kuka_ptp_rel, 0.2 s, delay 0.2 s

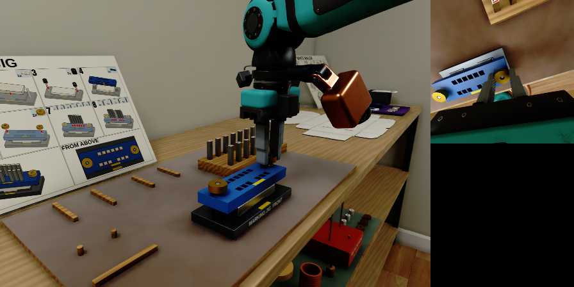R joints 22 -8 111 0 77 167, 529 -191 86, 0 0 -100, -16 -99 0, 27. Camera 287 272 258, 60 -75 -28, -79 -62 -1

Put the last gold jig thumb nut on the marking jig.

PTP_REL {A1 0.07, A2 -0.02, A3 0.02, A4 -0.03, A5 0.01, A6 0.08}
GRIP(42.4)
